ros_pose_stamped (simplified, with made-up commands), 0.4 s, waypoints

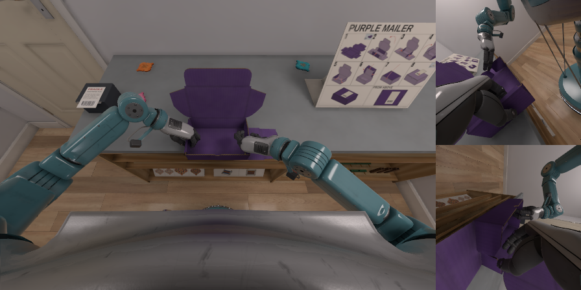R 423 -107 831, 80 2 -61, -3 100 0, 21, tips 15 28 124, 22 65 126, 5 64 125. L 407 113 793, 0 -4 -100, -1 100 -4, 5, tips 15 -39 123, 21 -58 124, 4 -59 123. Base. Head 0 63. Camera 156 0 1281, 45 0 -89, 0 -100 0
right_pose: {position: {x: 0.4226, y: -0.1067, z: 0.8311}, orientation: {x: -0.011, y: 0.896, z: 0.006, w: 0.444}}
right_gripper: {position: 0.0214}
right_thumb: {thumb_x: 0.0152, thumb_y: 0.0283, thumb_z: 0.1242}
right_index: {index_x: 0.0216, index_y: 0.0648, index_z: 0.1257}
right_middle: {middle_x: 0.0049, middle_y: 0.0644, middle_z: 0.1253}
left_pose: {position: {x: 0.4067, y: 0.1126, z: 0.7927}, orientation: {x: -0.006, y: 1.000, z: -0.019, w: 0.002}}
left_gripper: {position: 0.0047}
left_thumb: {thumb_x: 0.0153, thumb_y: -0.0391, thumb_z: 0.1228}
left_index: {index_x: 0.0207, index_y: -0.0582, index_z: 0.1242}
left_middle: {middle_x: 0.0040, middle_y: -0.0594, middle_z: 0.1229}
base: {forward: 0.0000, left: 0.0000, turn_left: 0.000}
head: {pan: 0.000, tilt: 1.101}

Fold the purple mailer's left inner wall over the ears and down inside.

right_pose: {position: {x: 0.4185, y: -0.1071, z: 0.8409}, orientation: {x: -0.011, y: 0.896, z: 0.006, w: 0.444}}
right_gripper: {position: 0.0211}
right_thumb: {thumb_x: 0.0153, thumb_y: 0.0287, thumb_z: 0.1242}
right_index: {index_x: 0.0216, index_y: 0.0653, index_z: 0.1252}
right_middle: {middle_x: 0.0044, middle_y: 0.0648, middle_z: 0.1253}
left_pose: {position: {x: 0.4065, y: 0.1124, z: 0.7919}, orientation: {x: -0.006, y: 1.000, z: -0.019, w: 0.002}}
left_gripper: {position: 0.0000}
left_thumb: {thumb_x: 0.0168, thumb_y: -0.0521, thumb_z: 0.1177}
left_index: {index_x: 0.0202, index_y: -0.0490, index_z: 0.1210}
left_middle: {middle_x: 0.0042, middle_y: -0.0562, middle_z: 0.1217}
base: {forward: 0.0000, left: 0.0002, turn_left: 0.000}
